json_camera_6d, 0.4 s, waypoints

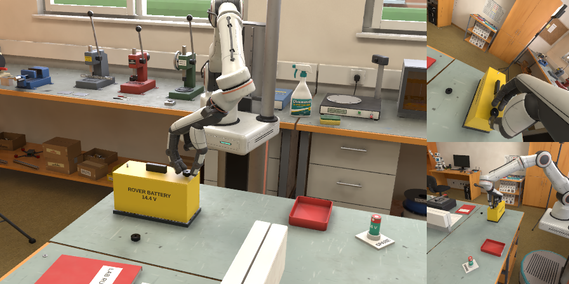R -74 74 1366, -3 95 31, -84 -19 51, 24, tips 22 44 176, 34 89 177, 8 89 177, -14 59 82, -31 58 75. Base. Camera 686, 2 -94 -33
{"arm": {"position": [-0.074, 0.074, 1.366], "rotation": [-0.541, 0.247, -0.804, -0.841, -0.194, 0.506], "gripper": 0.024, "thumb": [0.022, 0.044, 0.176], "index": [0.034, 0.089, 0.177], "middle": [0.008, 0.089, 0.177], "ring": [-0.014, 0.059, 0.082], "little": [-0.031, 0.058, 0.075]}, "base": [0.000, 0.000, 0.000]}

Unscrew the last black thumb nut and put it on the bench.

{"arm": {"position": [-0.076, 0.076, 1.366], "rotation": [-0.992, 0.019, -0.121, -0.121, -0.332, 0.935], "gripper": 0.026, "thumb": [0.021, 0.043, 0.176], "index": [0.034, 0.090, 0.178], "middle": [0.009, 0.090, 0.178], "ring": [-0.014, 0.056, 0.091], "little": [-0.030, 0.055, 0.084]}, "base": [0.000, 0.000, 0.000]}
